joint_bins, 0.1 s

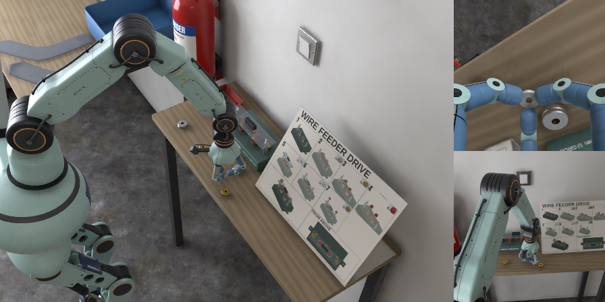R joints 19 39 101 5 33 -57, 459 -172 24, 0 0 -100, 83 56 0, 16, tips 0 -16 132, 13 7 132, -15 8 132. Torso joints 269. Base. Camera -75 -1178 1361, 32 60 -73, 88 -47 1

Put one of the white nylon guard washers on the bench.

128 130 128 128 125 128 3 128 128 128 128 128 128 128 128 128 128 128 128 128
